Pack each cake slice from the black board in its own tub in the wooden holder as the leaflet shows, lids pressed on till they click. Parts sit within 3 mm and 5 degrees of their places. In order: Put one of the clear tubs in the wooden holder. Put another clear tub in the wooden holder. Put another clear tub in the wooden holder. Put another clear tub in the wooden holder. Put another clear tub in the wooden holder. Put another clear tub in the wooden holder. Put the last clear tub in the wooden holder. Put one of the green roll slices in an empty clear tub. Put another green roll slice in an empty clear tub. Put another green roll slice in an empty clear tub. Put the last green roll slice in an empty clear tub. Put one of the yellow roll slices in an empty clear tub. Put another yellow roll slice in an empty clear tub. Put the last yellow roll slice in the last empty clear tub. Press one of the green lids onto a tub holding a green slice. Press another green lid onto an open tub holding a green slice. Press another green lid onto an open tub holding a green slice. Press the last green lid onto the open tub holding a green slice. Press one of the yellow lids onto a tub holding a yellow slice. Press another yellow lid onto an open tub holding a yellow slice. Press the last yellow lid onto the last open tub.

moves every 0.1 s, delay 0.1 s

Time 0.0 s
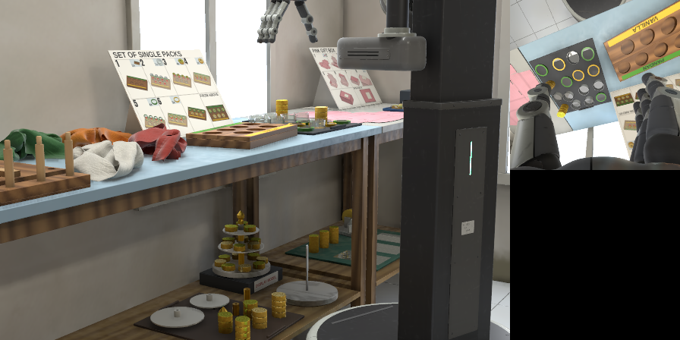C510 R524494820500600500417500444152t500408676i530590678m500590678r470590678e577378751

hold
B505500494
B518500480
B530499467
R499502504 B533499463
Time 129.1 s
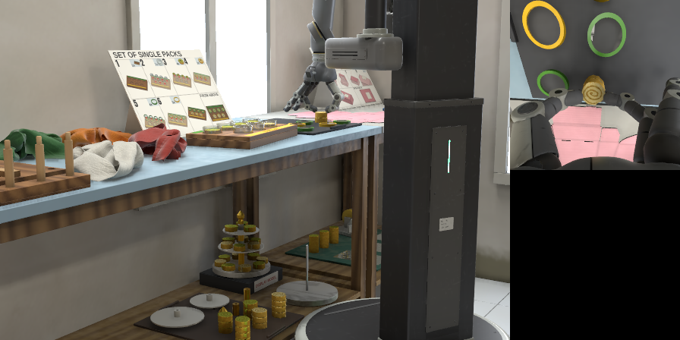C510 R554559881500600499417501556031t500468658i530619662m500523660r470618662e560416814

R497480493501495500500i500494504r500492506e499485488
R493475487500489500500t500504499i500492505r500492505e500480484
R488478476499480500500e502477481
R484483467499473500500i500494504m500495499
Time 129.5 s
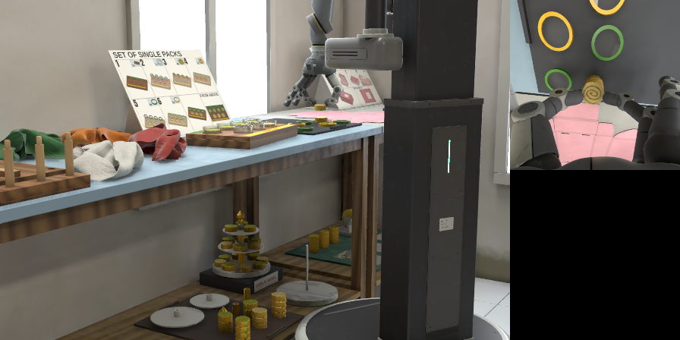C510 R551549876500600500410500544030t500469658i530610668m500523660r470608669e561407808

R481489463500469500500
R480494462500468500500
R481497462499469499500
R481499462499469499500
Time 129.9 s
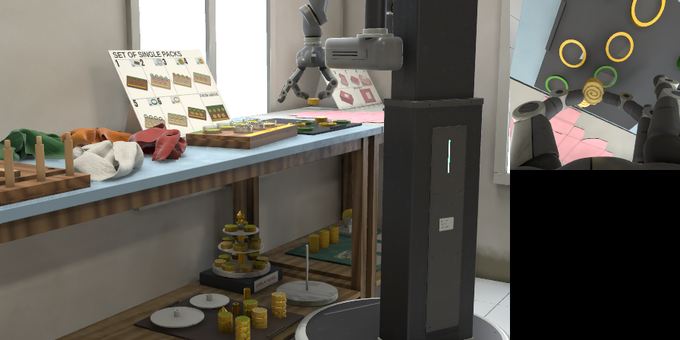C510 R543545860500600500400500498029t500469659i530606671m500522660r470606670e562399799

R481500462500469500500
R481500462500469500500
R481500462499469500500t500503498r500499501
R480500462499469500500
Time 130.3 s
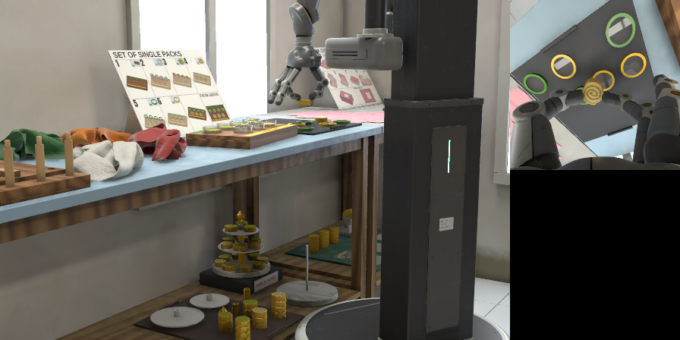C510 R535545842500600501413501450029t500469659i530606671m500522660r470606670e562394793

R481500462500469500500
R481499462500469500500
R481499462499469500500
R481500463499469500500
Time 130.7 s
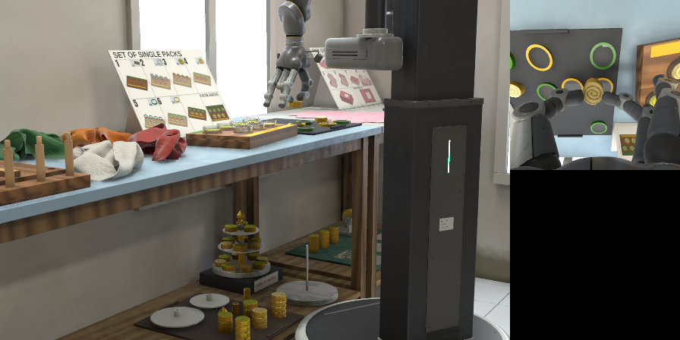C510 R526545825500600501447501415028t500470658i530606671m500522660r470605671e561391788

R481501462499469500500
R481500461499469500500e491496488
R481499462500469500500e491496487
R480500462500469501500e492498490
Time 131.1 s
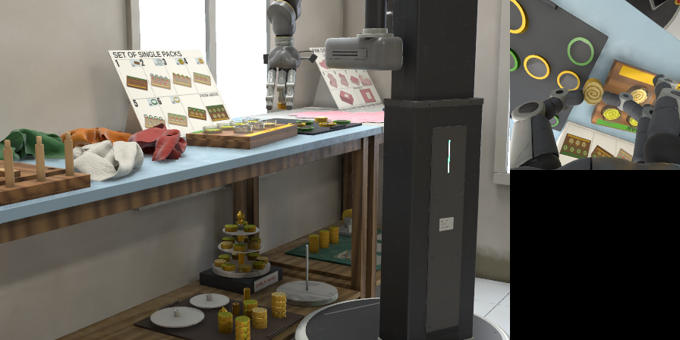C510 R517545808501600500494500400028t500470658i530605671m500522660r470605671e558389782

R481500462499470501500
R481500462499469500500
R481500462500469500500
R481500462500469500500
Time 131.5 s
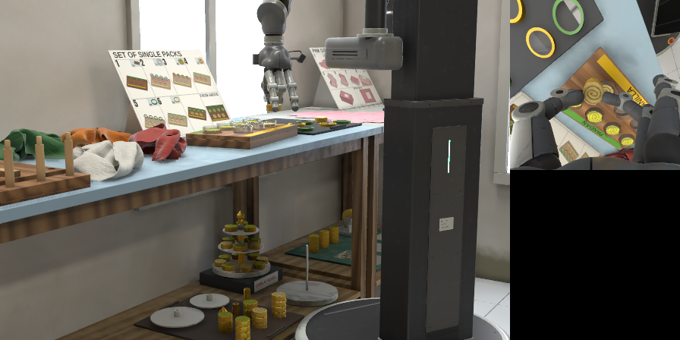C510 R509545791500600500542500409028t500470658i530605671m500522660r470605671e554389778

R481500462499469500500
R482501464499470500500
R484503469500475501500
R488505475500480501500
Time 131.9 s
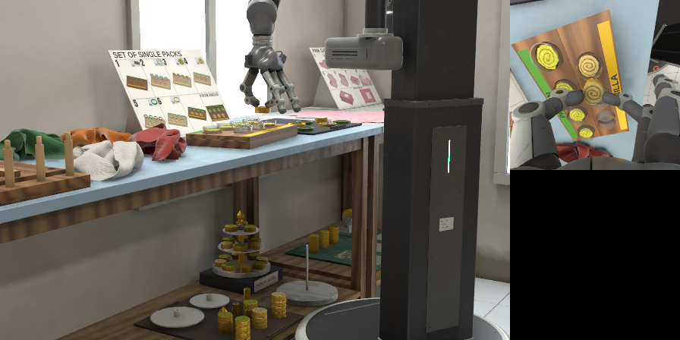C510 R500545775500600500578500438028t500470658i530605671m500522660r470605671e548390775

R492507483499487500500
R496508492499493500500
R499505497
hold
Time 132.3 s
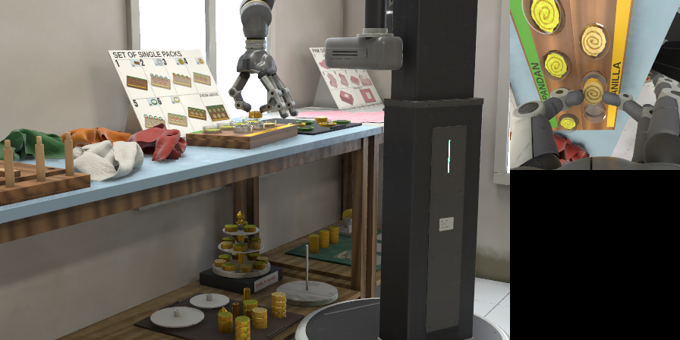C510 R497549768500600500588500453028t500470658i530605671m500522660r470605671e544393775

R500500500500500500500
hold
hold
hold
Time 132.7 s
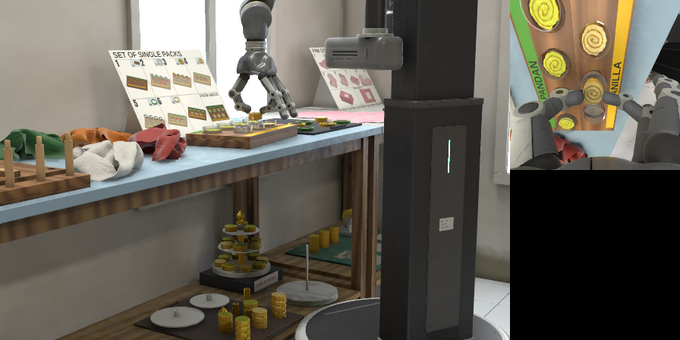C510 R497549768500600500588500453028t500470658i530605671m500522660r470605671e544393776

hold
R501504500501497500500
R501509500501494500500
R501511500500495500500
R501511501
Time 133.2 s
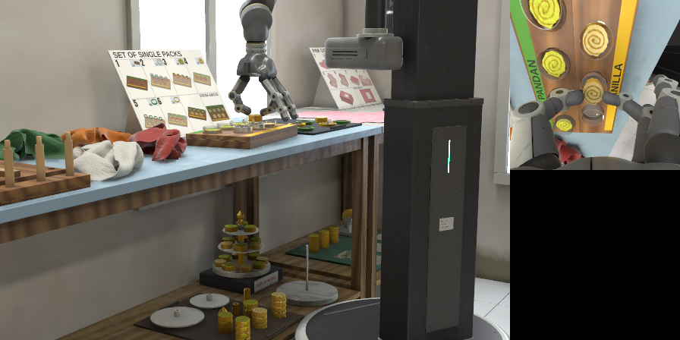C510 R498551768500600500591500458028t500470658i530605671m500522660r470605671e542395776

R501508501500499500500
R500505500
hold
R500501500
